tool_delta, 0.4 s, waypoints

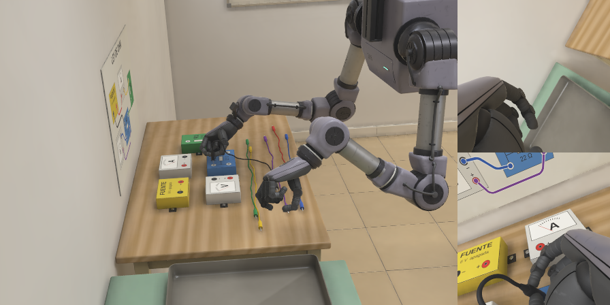R -103 844 1774, -14 61 -78, -91 22 34, 0, tips 13 37 108, 22 55 110, 5 45 62, -12 43 56, -28 40 51. L 73 711 1174, -15 90 -41, 99 12 -10, 10, tips 16 -29 108, 22 -64 110, 5 -44 74, -11 -40 66, -27 -38 60. Base. Camera 918, -2 42 91, 100 6 0

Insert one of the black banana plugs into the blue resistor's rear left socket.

R502499503499508504500t504508497i499492495m500500500r500499500l500500500 L500500500500500500501t500500499i500501500m500500500r500500500l500500500 B500500500
